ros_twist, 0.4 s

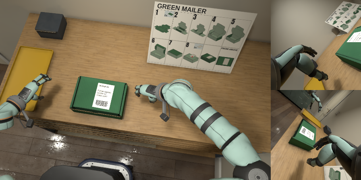R 471 -205 177, 1 4 -100, 39 92 4, 41, tips 12 13 104, 18 66 105, 4 66 106. L 455 197 171, 46 -13 -88, -85 24 -47, 70, tips 12 2 104, 20 -80 105, 6 -80 105. Base. Camera 214 -200 950, 34 5 -94, 14 -99 0

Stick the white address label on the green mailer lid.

right_twist: {linear: {x: -0.001, y: -0.003, z: 0.001}, angular: {x: 0.00, y: 0.00, z: 0.00}}
right_gripper: {position: 0.041}
right_thumb: {thumb_x: 0.000, thumb_y: 0.000, thumb_z: 0.000}
right_index: {index_x: 0.000, index_y: 0.000, index_z: 0.000}
right_middle: {middle_x: 0.000, middle_y: 0.000, middle_z: 0.000}
left_twist: {linear: {x: -0.002, y: 0.002, z: 0.001}, angular: {x: 0.00, y: 0.00, z: 0.00}}
left_gripper: {position: 0.070}
left_thumb: {thumb_x: 0.000, thumb_y: 0.000, thumb_z: 0.000}
left_index: {index_x: 0.000, index_y: 0.000, index_z: 0.000}
left_middle: {middle_x: 0.000, middle_y: 0.000, middle_z: 0.000}
cmd_vel: {linear: {x: 0.000, y: 0.000}, angular: {z: 0.000}}
